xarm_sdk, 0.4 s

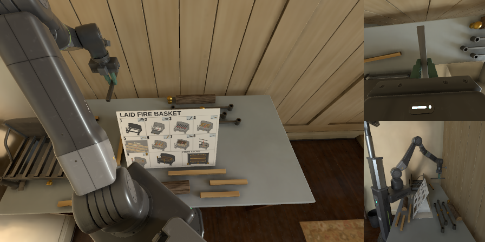R 507 -321 243, 0 0 -100, -76 -65 1, 15. Base. Camera -124 -57 809, 34 -43 -83, -78 -62 0
arm.set_servo_cartesian([506.6, -321.3, 243.0, 179.7, 0.1, -49.8])
arm.set_gripper_position(113)
base.move(0.0, 0.0, 0.0)

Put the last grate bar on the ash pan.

arm.set_servo_cartesian([503.5, -223.5, 272.6, 179.6, 0.1, -50.3])
arm.set_gripper_position(0)
base.move(-0.1, 0.1, 0.0)
